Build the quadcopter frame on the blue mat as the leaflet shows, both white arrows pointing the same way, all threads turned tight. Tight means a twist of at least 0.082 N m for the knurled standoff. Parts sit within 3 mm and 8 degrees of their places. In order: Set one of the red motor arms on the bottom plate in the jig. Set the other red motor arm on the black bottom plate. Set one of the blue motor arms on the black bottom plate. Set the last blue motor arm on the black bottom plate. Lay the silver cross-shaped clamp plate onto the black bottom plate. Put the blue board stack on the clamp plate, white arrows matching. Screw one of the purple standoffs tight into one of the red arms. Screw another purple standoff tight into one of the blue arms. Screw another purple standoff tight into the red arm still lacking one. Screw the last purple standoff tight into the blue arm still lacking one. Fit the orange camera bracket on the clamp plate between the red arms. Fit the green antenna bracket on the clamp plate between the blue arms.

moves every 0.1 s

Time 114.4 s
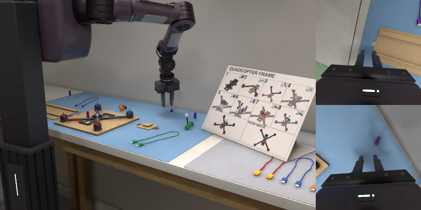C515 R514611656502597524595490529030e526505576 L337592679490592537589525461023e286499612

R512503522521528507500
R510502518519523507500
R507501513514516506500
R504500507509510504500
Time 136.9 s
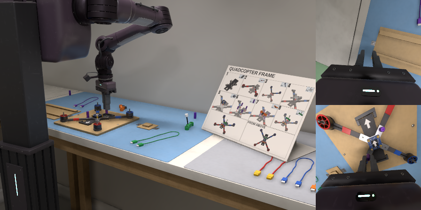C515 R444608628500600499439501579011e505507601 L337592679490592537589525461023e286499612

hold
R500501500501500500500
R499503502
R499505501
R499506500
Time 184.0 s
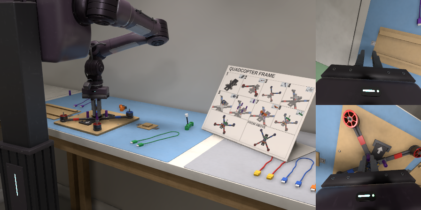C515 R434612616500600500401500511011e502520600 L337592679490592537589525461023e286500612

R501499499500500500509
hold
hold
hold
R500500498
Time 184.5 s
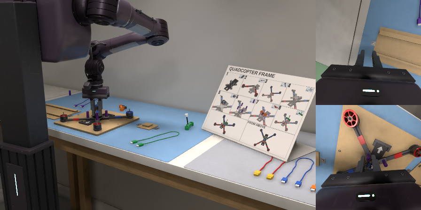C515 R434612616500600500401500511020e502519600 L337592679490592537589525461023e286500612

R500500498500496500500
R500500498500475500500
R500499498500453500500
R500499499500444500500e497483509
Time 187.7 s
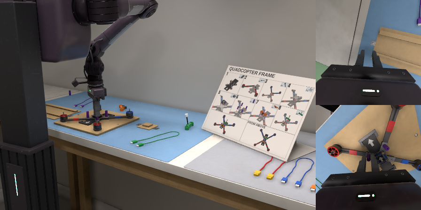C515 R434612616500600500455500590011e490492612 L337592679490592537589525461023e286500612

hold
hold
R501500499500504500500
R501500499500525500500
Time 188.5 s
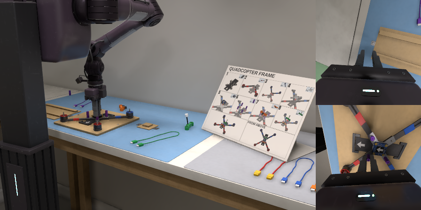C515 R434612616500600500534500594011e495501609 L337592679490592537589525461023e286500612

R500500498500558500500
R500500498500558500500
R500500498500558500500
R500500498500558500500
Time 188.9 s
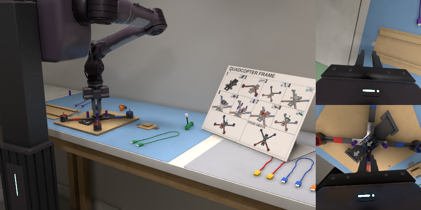C515 R434612616500600500594500534011e499509605 L337592679490592537589525461023e286500611

R500500498500558501500
R500500499500557501500e504514493
R500500499500557500500
R500500499500558500500e501507497
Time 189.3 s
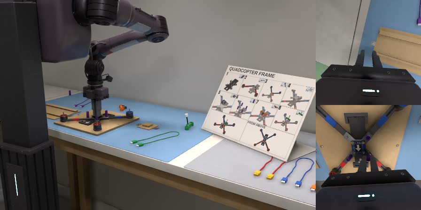C515 R434612616500600500580500440011e502516601 L337592679490592537589525461023e286500611

R500500499500558500500e500502499
R500500499500558500500e499497502
R500500499500558501500e500500500
R500500499500558501500e500498501
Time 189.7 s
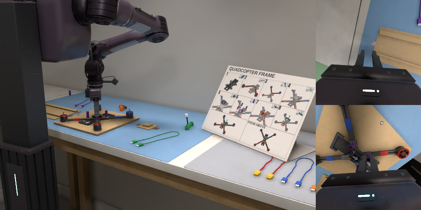C515 R435612616500600500505500400011e502517601 L337592679490592537589525461023e286500612

R500500499500558500500
R500500499500558500500e499500501
R500500499500558500500e500501500
R500500499500558500500e500499501
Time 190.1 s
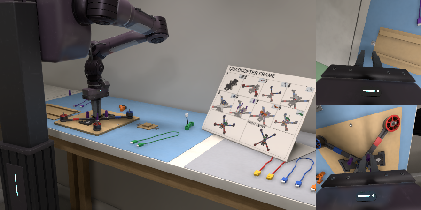C515 R434612616500600500434500425011e502517601 L337592679490592537589525461023e286500611

R500500499500557501500e501501499
R500500499500557501500
R501500499500554500510
R501500499500534500509
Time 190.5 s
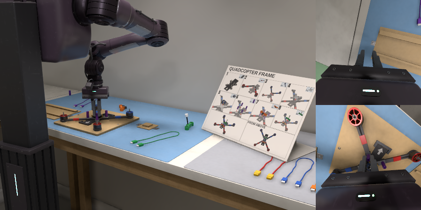C515 R434612616500600500400500507011e502520599 L337592679490592537589525461023e286500611

hold
R500500499500502500500
R500500498500496501500
R500499498500475500500e499491505
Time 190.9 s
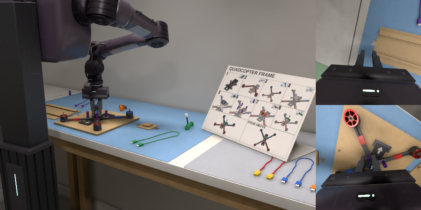C515 R434613616500600500400500504020e502521599 L337592679490592537589525461023e286500611

R501499498501454500500
R500499499500444500500
R500500499500442500500e495483510
R500500499500442500500
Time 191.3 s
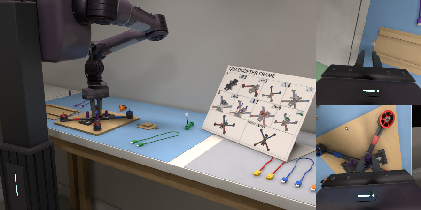C515 R434612616500600500431500428020e501515602 L337592679490592537589525461023e286500612

R501499498500442500500
R500499498500442500500e494482509
R501499499501442500500
R501499499501442500500
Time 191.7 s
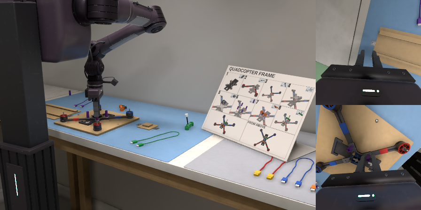C515 R435612616500600500511500401020e499507606 L337592679490592537589525461023e286500611

R500499498500443500500e491480509
R500500499500443500500
R500500499500442500500
R501499499500442500500e488480508
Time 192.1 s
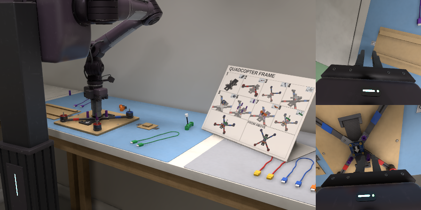C515 R434612616500600500584500445020e494499609 L337592679490592537589525461023e286500611

R501499499501442500500
R501499499501442500500e492487504
R500499498500442500500e496496502
R500500498500442500500e498498501
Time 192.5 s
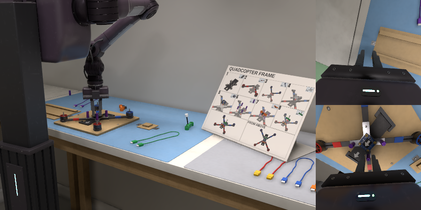C515 R434612616500600500596500530020e490493611 L337592679490592537589525461023e286500611

R501500499500442500500e498500501
R501500499500442500500e498499501
R500499499500442500500e500500500
R500499499500443500500e502503499 Le500497503
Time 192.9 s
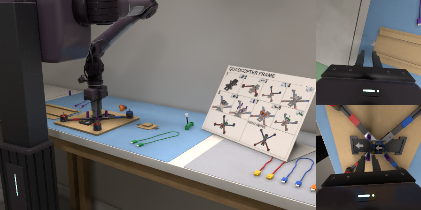C515 R435612616500600500538500593020e490493611 L337592679490592537589525461023e286500611

R500499499500443500500e498498501
R501500499501442500500e498498501
R500500498500446500481e500500500
R500499498500466500500
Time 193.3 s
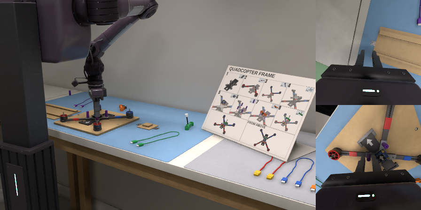C515 R434612616500600500460500592020e490493612 L337592679490592537589525461023e286500612

R500499499
hold
hold
hold
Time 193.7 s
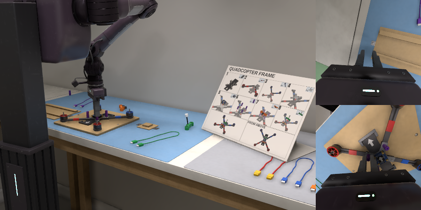C515 R434612616500600500456500590010e489492612 L337592679490592537589525461023e286500611

hold
hold
R501500499500524500500
R501500499500549500500
R501500499500557501500
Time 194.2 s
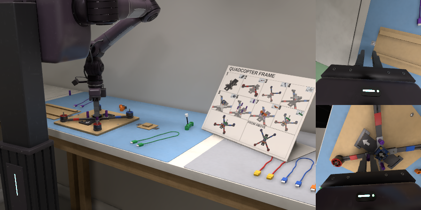C515 R434612616500600500491500600010e492496610 L337592679490592537589525461023e286500611

R500500498500557501500
R500500499500558500500
R500500499500558500500
R500500499500558500500
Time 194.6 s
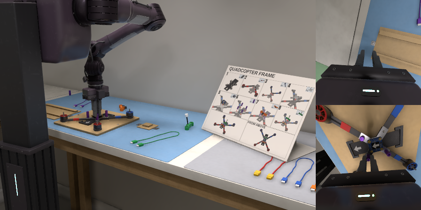C515 R435612616500600500578500563011e498505607 L337592679490592537589525461023e286500611

R500500499500558500500
R500500498500558500500
R500500498500558500500
R500500499500557501500
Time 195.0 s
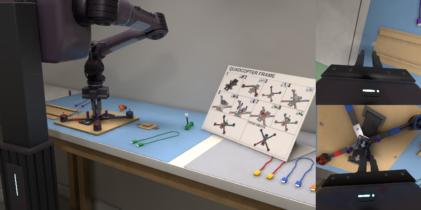C515 R434612616500600500598500480011e501513603 L337592679490592537589525461023e286500611

R500500499500558501500e504513492
R500500499500558500500e499503499
R500500499500558500500e500503499
R500500499500558501500e500500500
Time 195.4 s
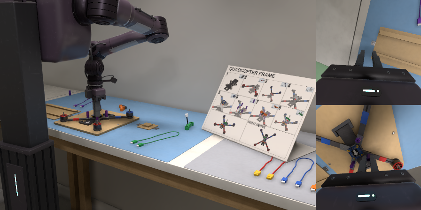C515 R434612616500600500547500412011e502517601 L337592679490592537589525461023e286499612

R500500499500558501500e501501499
R500500499500558500500e499500501
R500500499500558500500e499500501
R500500499500558501500e499496502
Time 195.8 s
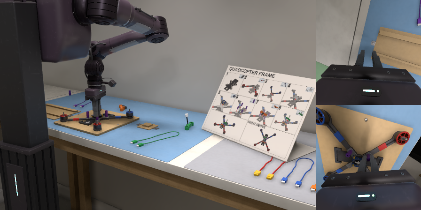C515 R434612616500600500462500408011e502517601 L337592679490592537589525461023e286499612

R500500499500557501500
R500500499500557500500e499500501
R500500499500558500500e498501501
R500500499500558500500
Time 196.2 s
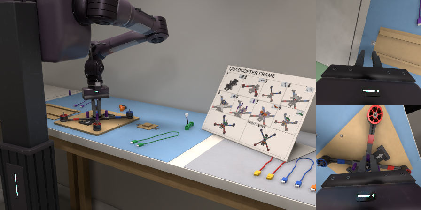C515 R434612616500600500405500470011e501517601 L337592679490592537589525461023e286499612

R501500499500555501510
R501500499500534501509
R501500499500512500500
R500500498
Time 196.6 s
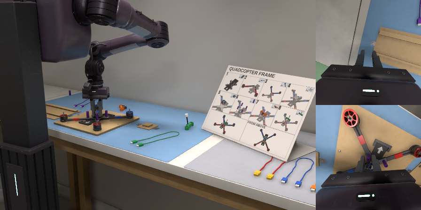C515 R435613616500600500401500512020e503522599 L337592679490592537589525461023e286499612

R500499498500495500500e499496503
R500499498500475500500e498490506
R500499499500454500500
R500500498500444500500
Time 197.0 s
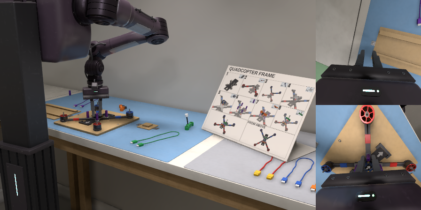C515 R434612616500600500403500475020e502518601 L337592679490592537589525461023e286499612

R501500499500442500500e496483509
R500499499500442500500
R500499499501442500500
R500500498500442500500e495482509
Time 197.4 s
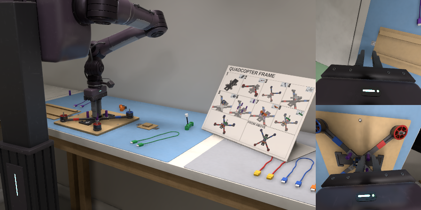C515 R434613616500600500468500405020e500511604 L337592679490592537589525461023e286499612

R501499498500442500500
R501499499500443500500
R501499499500443500500e491482508
R501499499501442500500
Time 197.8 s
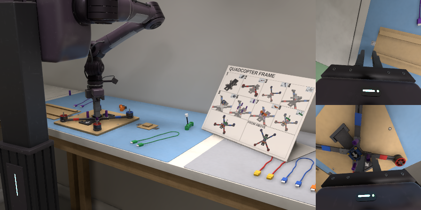C515 R435612616500600500552500415020e497503608 L337592679490592537589525461023e286499612

R500500498501442500500e488479509
R500500498500442500500
R500499499500442500500
R500499499500442500500e494490503
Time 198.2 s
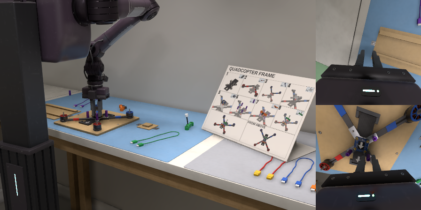C515 R434612616500600500599500487020e491495611 L337592679490592537589525461023e286500612

R501499499500443500500e496495502
R501500499500443500500e498497501
R501500499500442500500e500500500
R500500498500442500500e501502500
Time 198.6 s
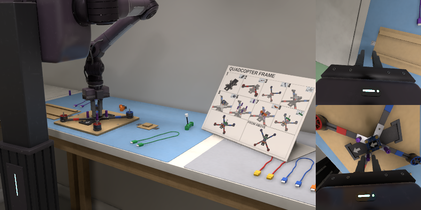C515 R435613616500600500574500567020e490494611 L337592679490592537589525461023e286500612

R500499499501442500500e500499500 Le499498502
R500500499501442501500e500498500
R500500499500442500500e500500500
R500498499500442500500e498499501
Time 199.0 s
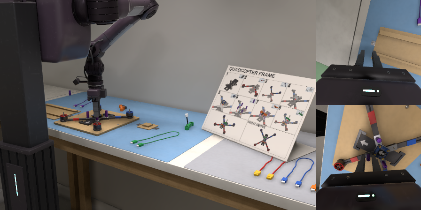C515 R434613616500600500506500600020e490493611 L337592679490592537589525461023e286500612

R500499499500446500481e498499501
R501500499500467500500
R501500498500489500500
hold
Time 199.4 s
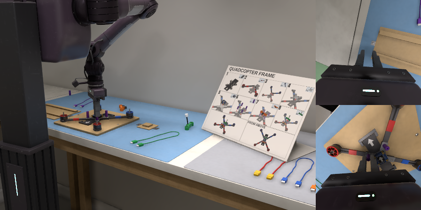C515 R435613616500600500456500590011e489493612 L337592679490592537589525461023e286500612

hold
hold
R500499499500504500500
R500499499500523500500
R500499499500544500500
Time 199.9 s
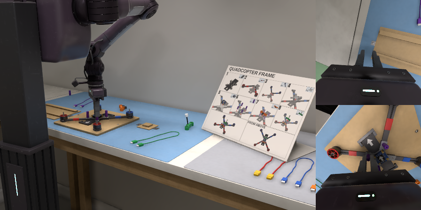C515 R434613616500600500469500595011e491494611 L337592679490592537589525461023e286500612

R500499499500555500500
R500499499500556500500
R500499499500556500500
R500499499500556500500
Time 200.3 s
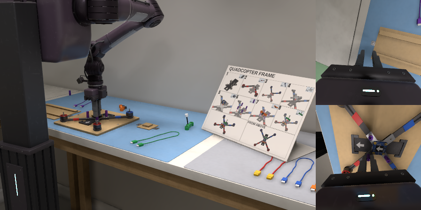C515 R434613616500600500550500586011e496503608 L337592679490592537589525461023e286500612

R500499499500556500500
R500499499500556500500
R501499499500556500500
R501500499500556500500
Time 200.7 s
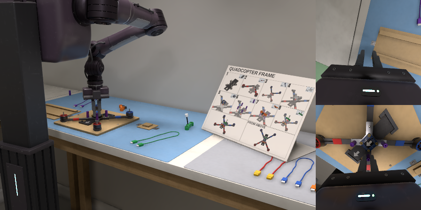C515 R434613616500600500598500519011e500511604 L337592679490592537589525461023e286500612

R501500499500556500500e504514493
R500499499500555500500
R500499499500556500500e503512494
R500499499500556500500e501503499
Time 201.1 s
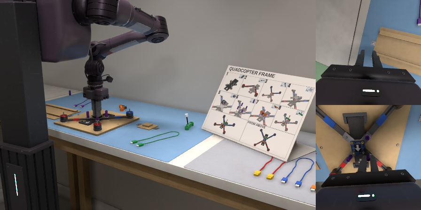C515 R434613616500600500579500439011e502517601 L337592679490592537589525461023e286500612

R500499499500556500500e501500500
R500499499500556500500e499499501
R500499499500556500500e500500500
R500499499500555500500e500499501
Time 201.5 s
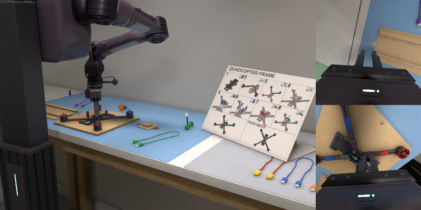C515 R434613616500600500506500400011e502517601 L337592679490592537589525461023e286499612

R501499498500556500500e500500500
R501499498500556500500e500498501
R500499498500556500500e500501500
R500499498500556500500e499498502
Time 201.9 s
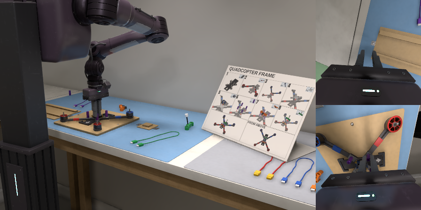C515 R434613616500600500429500429011e502517601 L337592679490592537589525461023e286500612

R501499499500556500500
R501499499500553500500e500509496
R501499499500534500500
hold
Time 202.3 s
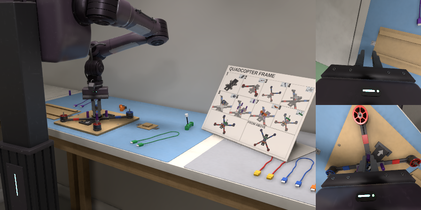C515 R434613616500600500400500492011e502519600 L337592679490592537589525461023e286500612

hold
hold
R500499499500510500500
R500499499500518500500
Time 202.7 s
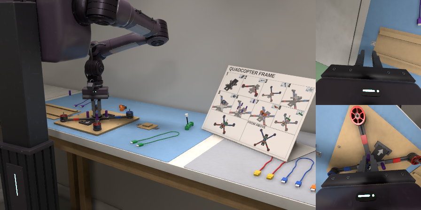C515 R434613616500600500400500499011e502520600 L337592679490592537589525461023e286500612

R501499499501514500500
hold
hold
R500499498500500500512 L501499504499494497508
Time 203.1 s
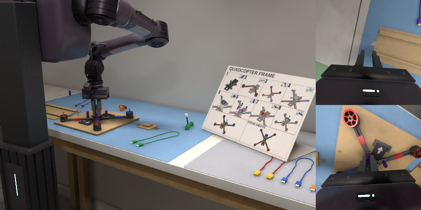C515 R434613616500600500401500511011e502521599 L337592679490592537589525461023e286500612

R500498499 L503500510498486494500
R501490499e500487506 L504502518497476490500
R502482499e500477509 L505503525496467487500
R506480498500496500500 L506503530495460486500
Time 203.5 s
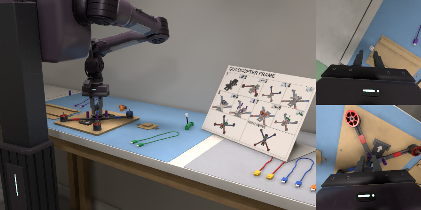C515 R435609616500600501401500511023e503516601 L338593687492595530599510493031e290499622

R513484497500491499500e510490495 L507503533494456486500
R526489495501483497500 L508502534493453487500
R540493494501474496500 L508502534493452488500
R554494493500464495500 L507502534493452490500
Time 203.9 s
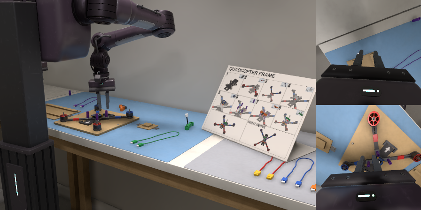C515 R443604616503600502400503491023e510510596 L340595701495598518586495551031e300496639

R563493493500458493500 L506502533492453492500
R566493492499455492500 L506501529492458495500
R566493491497454492500e529474460 L505501525494464497500
R565492487496454492500e524475456 L503501518496473498500e528503521
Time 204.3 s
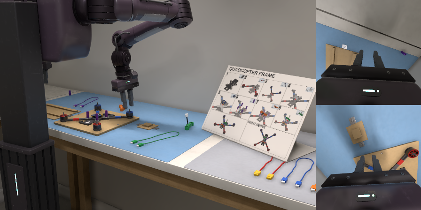C515 R474601613512599505432512427023e525500580 L343597717499600503529497596031e314497653

R562492483496455491500e522480452 L502500511497483498500
R558493479495457491500e517486450 L501498504499492499500
R555493475494458491500e513490445 L500499499500497500500
R551493472494459491500e509493443
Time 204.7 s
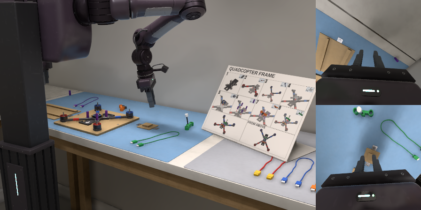C515 R500598606520598509492510401023e534493556 L343597720501600500512500599031e318497656

R547494469493462491500
R544494468493464491500
R542494469492464491500e489514431
R541495469492465491500
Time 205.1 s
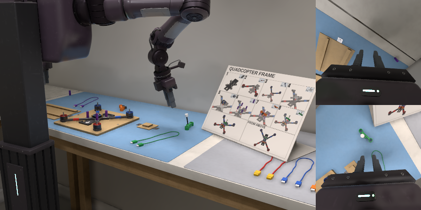C515 R518595595526596512541500409023e533495525 L344597720501600500512500599031e318497656

R542495467491466490500e477514439
R541494468491467490500e474506448
R535495471491472492500e477500463
R525496480494480494500e483500476
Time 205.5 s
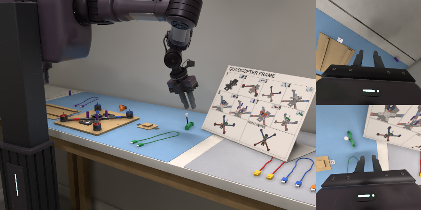C515 R538593580533593514580480444023e522498501 L344597720501600500513500599031e319497656

R514497491497488496500e490502488 L499499500
R505499496498495498500
hold
hold
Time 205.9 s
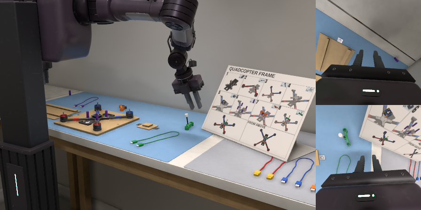C515 R542592578535592515585475454023e520499497 L343597720501600500513500599031e319497656

hold
hold
hold
R499499499 L501499498
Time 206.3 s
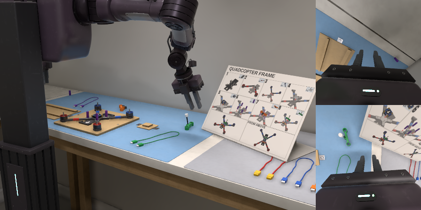C515 R542592578535592515585475454023e520499497 L343597720501600500513500599031e319497656

L501499498
R499500499
R499500499
hold
B500501499
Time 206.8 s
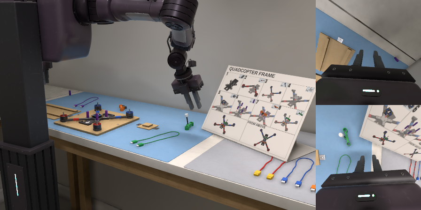C515 R542592578535592515585475454023e520499497 L344597720501600500513500599031e319497656

B501508491
B504520477
B508534462
B511544450
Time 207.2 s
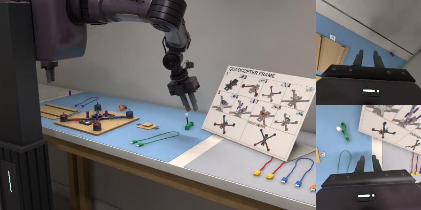C515 R536593572536592513581476446023e510499495 L351596730500600501521499598031e319497666

B513550444
B514551443
B512546448
B509537457
